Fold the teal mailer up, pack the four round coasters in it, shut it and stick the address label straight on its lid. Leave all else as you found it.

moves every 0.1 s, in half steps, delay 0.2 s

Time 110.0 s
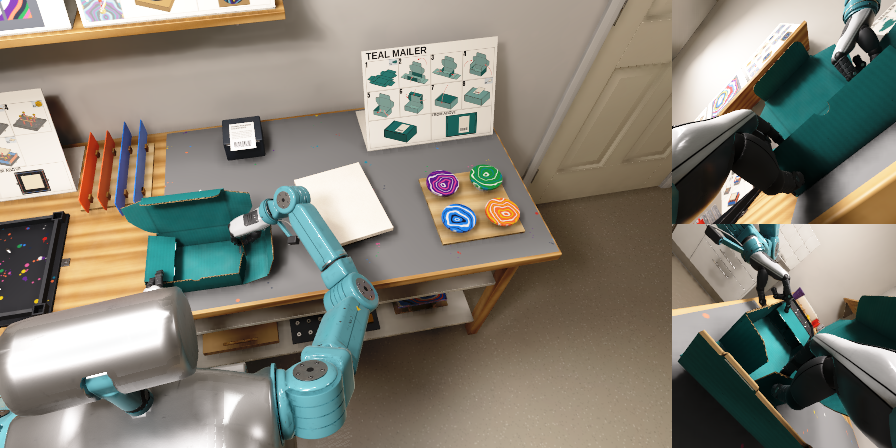C553 R442751423476596513405479479000t514537623i516556626m506545563e514723367 L397755390484563576513578438030t516481624i516416626m506456572e338740316

R536442458487502463500i499505500m500499508 Li499509499
R545478457484502455500t500498501 Li499510499
R542512462484502460500m500501504 Li500511499
R526538475490502475500m500500502 Li500512499
R509554492m500500502 Li500512500
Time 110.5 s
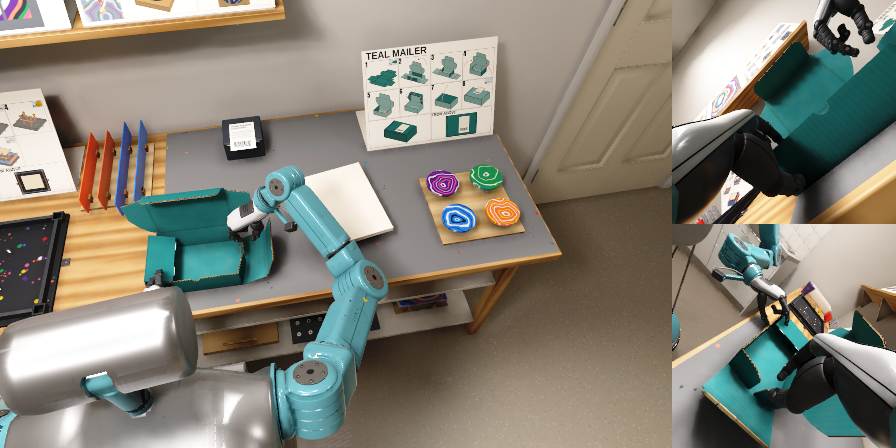C553 R451739414501600505402502481007t515531624i515563626m506543571e518715371 L397755390484563576513578438032t516483624i515417625m506456572e338740316

R500560500m500500502 L497510499i500513500
R494558502m500500502 Li500514499
R474536501499500498500
R451514500 Li501515499
R438500492 Li501515499
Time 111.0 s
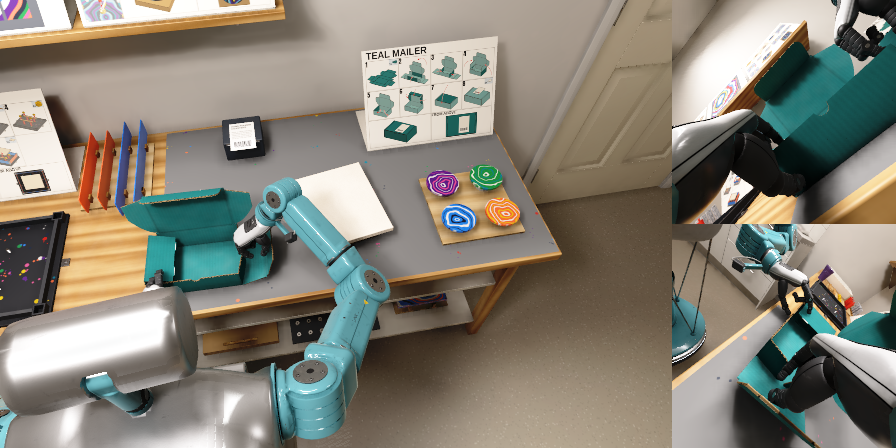C553 R453753412508600502402508482007t515531624i515563626m507543574e517720369 L397755390484563576513578439031t516483624i515418625m506456572e338740316

R439500479 Li501516499
R451502468
R462502463 Li501517498
R478500469 Li501517498
R488500479 Li501518498
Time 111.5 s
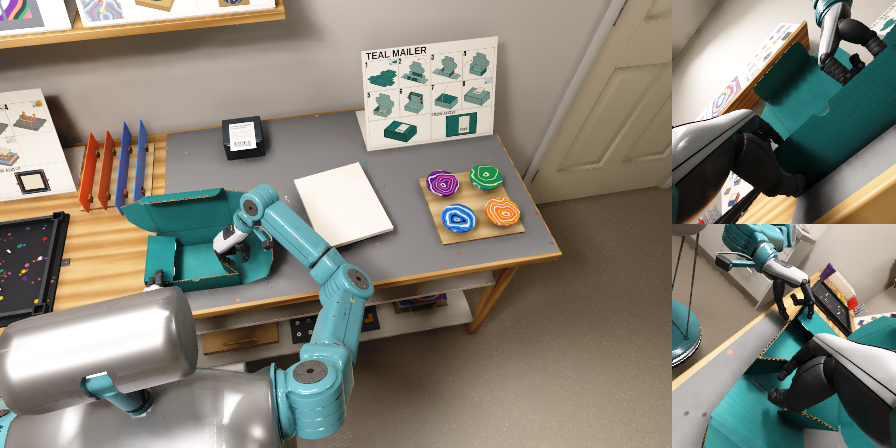C553 R439754407509600501402509482007t515531624i515563625m507543574e509721369 L397755390483563576513578439030t516483624i515419626m506456572e338740316

R496502491
R503502501 Li501518497
R521500524 Li501519497
R542494546i500499500
R545470544
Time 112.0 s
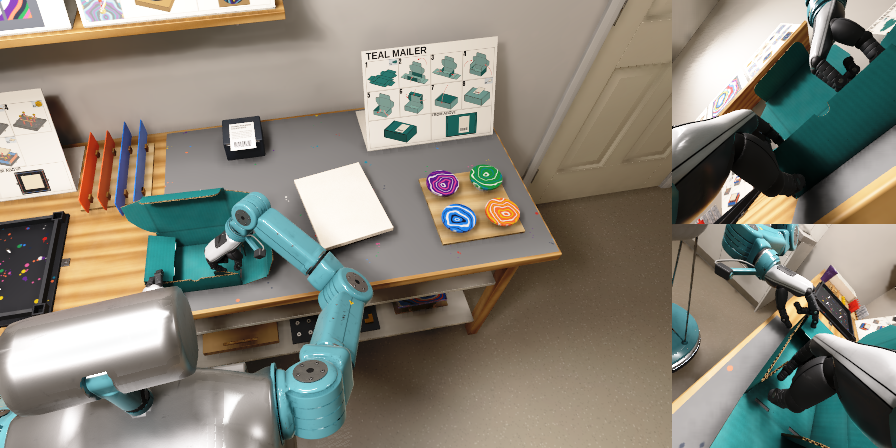C553 R438754405509600502402509482007t515531624i515563625m507543574e510722369 L397755391484563576513578439030t516483624i515420626m506456572e338740316

R539442529 Li502519497
R532424514i500501500
R526418509499500506500
R516426516493500529500 Li501520497
R515442526490500553500
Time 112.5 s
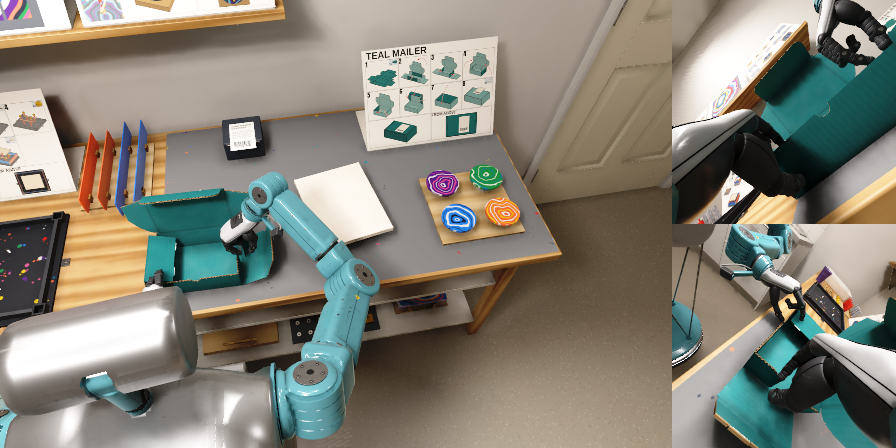C553 R448739412507600501402507482007t515531624i515563625m507543574e514714372 L397755391483563576514578439030t516483624i516420625m506456572e338740316

R544466533490500556500
R579486533490500546500
R604506530495500528500e550500480 Li502521497
R607522525499500513500e546494483
R577546517e530502487
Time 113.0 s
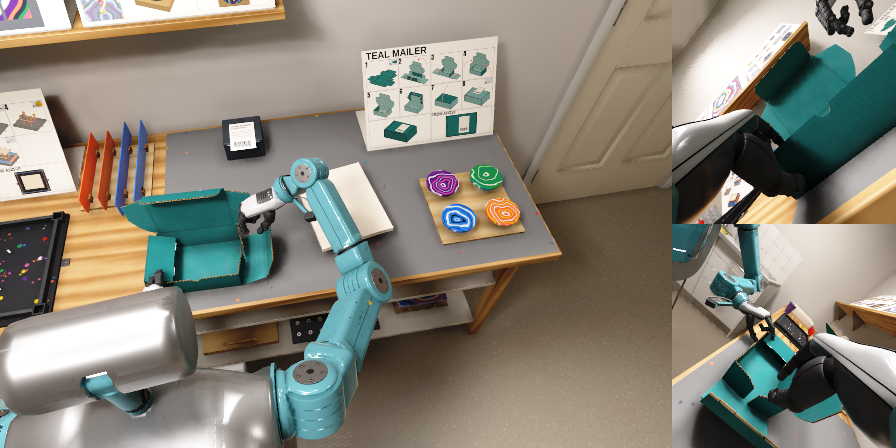C553 R462731419468595494407467482007t515531624i515563626m506543574e523716368 L397754391483563576513578439030t516483624i515421625m506456572e338740316

R537568508498500501500
R509578503 Li501521496
R501578502
R498580501
R498574501
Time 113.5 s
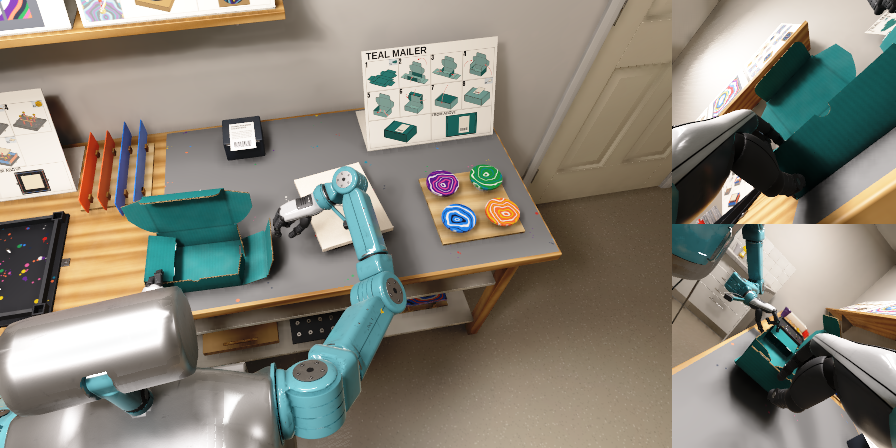C553 R472745421465594493408465483007t515531624i515563626m506543574e526720365 L397754391483562576514578439029t516483624i515421626m506456572e338740316

R498546501
R500518500
Li502521496
hold
hold
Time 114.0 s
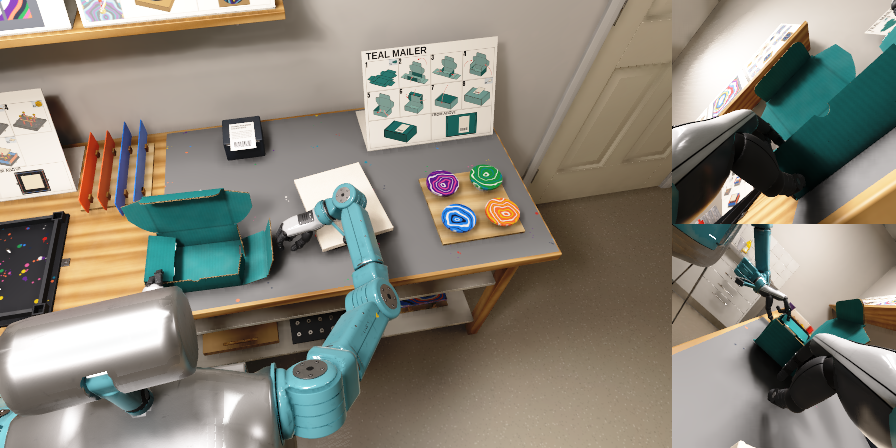C553 R473757421466594494408465483007t515531624i515563626m506543574e524723364 L397754391483562576513578439029t516483624i515421626m506456572e338740316

R486498490499504498500t500494500i500506500 L497518495
R472496480500508500500t500493500i500508500 L498522494
R466492482 Li501522496
R467488491500502500500
R468480496
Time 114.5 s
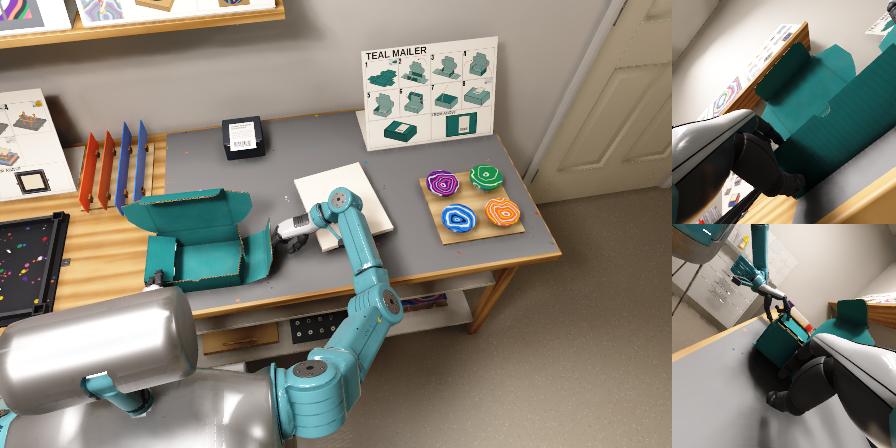C553 R467756418466594495407466486017t515525624i515571626m506543574e526726361 L397755391483562577513578439030t516483624i515420625m506456572e338740316

R471472496499500503500i499500500 Li502524495
R468472496497500524500
R463476496493500543500i499500500
R465490495493500543500 Li503524495
R468498496495500535500
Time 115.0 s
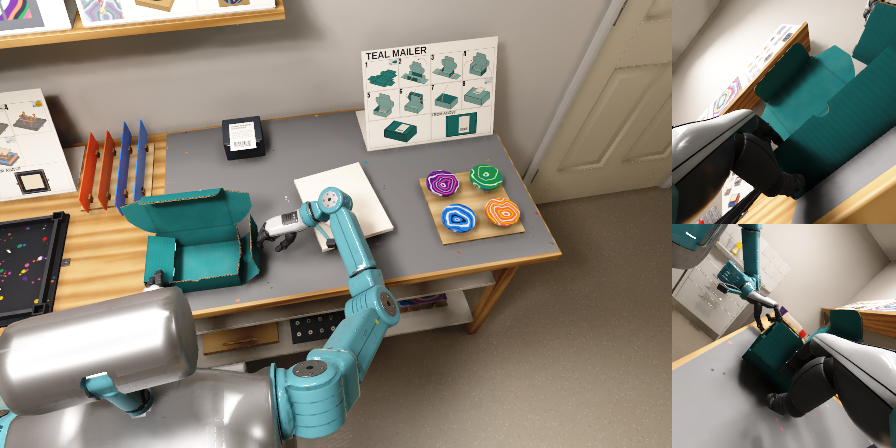C553 R459750417452587493414451487017t515524624i515570625m507543574e523728361 L397755391483562577513578439030t516483624i514420625m506456572e338740316

R466502497495500525500i500501500
R465504495496500519500 L498520497i502525495
R474504498498500511500 Li502525495
hold
hold
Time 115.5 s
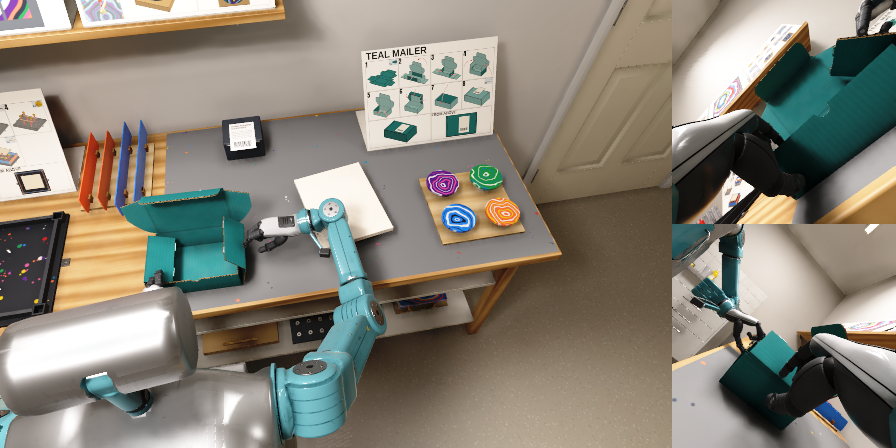C553 R451748416433574490427433489018t515524624i515570625m507543574e517733359 L397755391483562577513579440030t516483624i515421625m506456572e338740316

hold
R500494500 Li503526495
R498484501501498497500
R488484501i500500501
R474494498
R465500495502500492500e496496505
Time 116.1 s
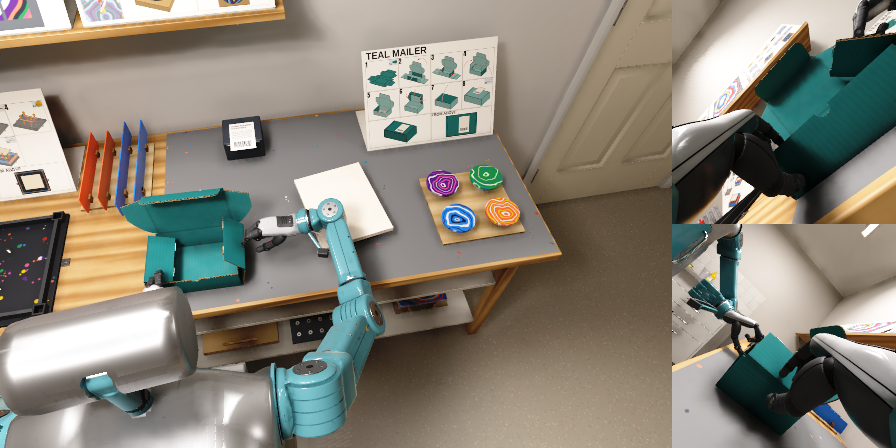C553 R451746416434574490427433488017t515524624i515570625m507543574e517732360 L397755391483562577514579440029t516483624i515421625m506456572e338740316

R462504495504500481500
R462504495504500471500 Li502526495
R463504496505500465500
R469504497507500464500i500500499
R475506495506500467500
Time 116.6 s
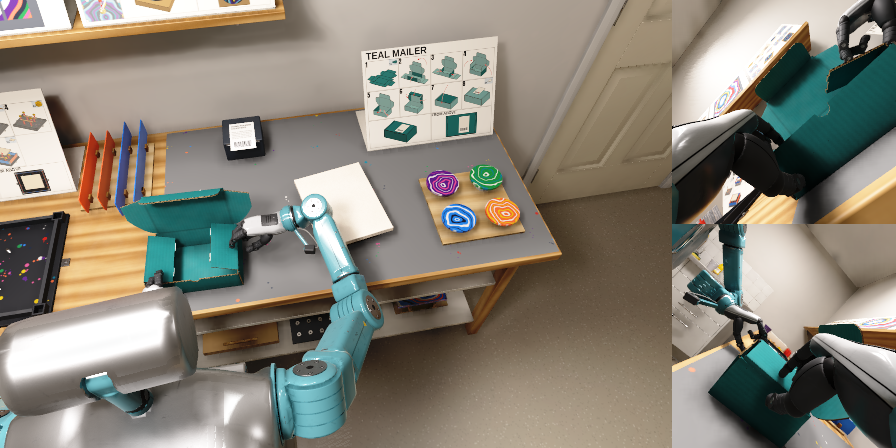C553 R442746414446584491417446487017t515524624i515570626m507543574e515729362 L397755391483562577514579440029t516483624i515421625m506456572e338740316

R482514495504500468500
R487520499504500471500 Li502527494
R491522501503500473500
R493522500503500476500 Li503527494
R494520499504500478500
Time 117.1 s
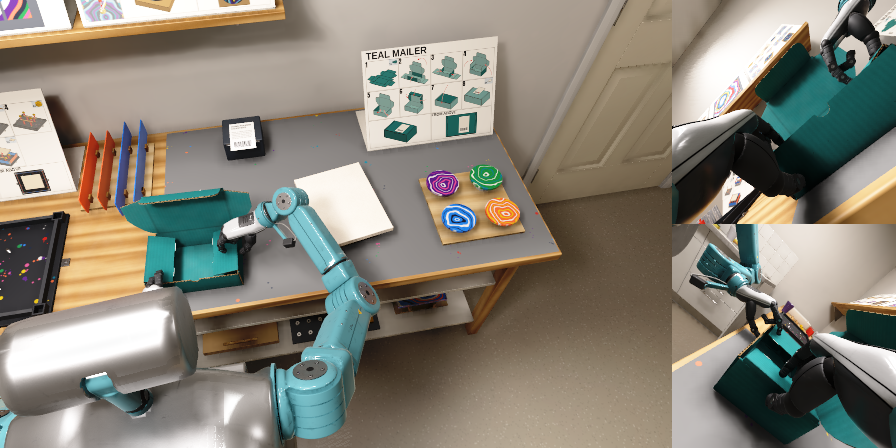C553 R438750413475597496405475484018t515524624i515570625m507543574e513725367 L397755391483562577513579440029t516483624i514421625m506456572e338740316

R496518501504500481500
hold
R498506501
hold
hold
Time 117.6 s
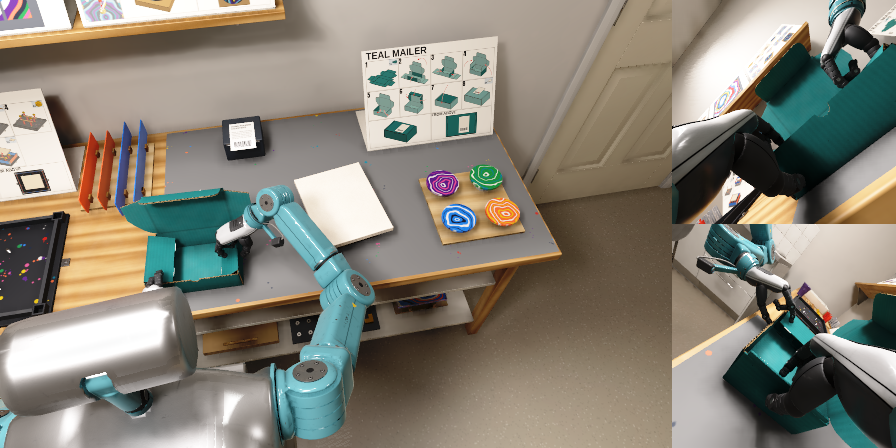C553 R438753413487599498402487484018t515523624i515570625m507543574e511723368 L397755391483562577514579440029t516483624i515421626m506456572e338740316

R503500501499500506500t501508498i501495499m500500499
R507498503498500511500i501494499m500500498
R508498502498500511500 Li502527494
R507498503500500510500i500494499m500500498
R507498503500500510500t500507499i500493499m500500498
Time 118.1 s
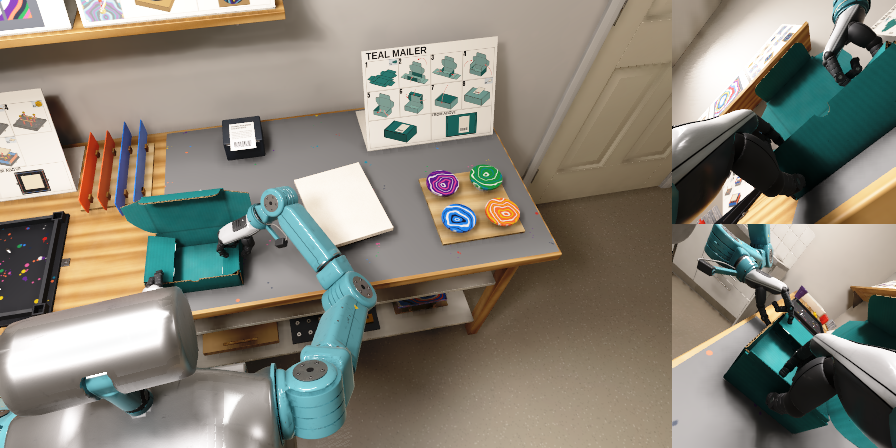C553 R439753413481598497403481484015t515526624i516568625m507543572e512724367 L397755391483562577514579440029t516483624i515421625m506456572e338740316

R507502503497500509500t500507499
R507502503497500509500i501492498m500500498 Li503528494
R507502503498500508500t500506499i501491498
R507502503499502506500
R504504502499502506500i501491498
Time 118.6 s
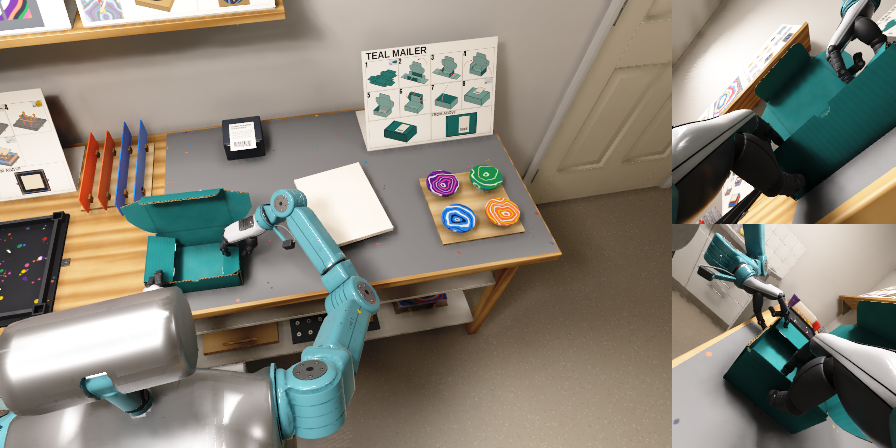C553 R440752414473596496405473484011t515530623i515568625m507543570e514726365 L397754391483562577513579440029t516483624i515422626m506456572e338740316

R504504502499500503500
R504506502 Li503527493
hold
Ri501490498
Rt500502500
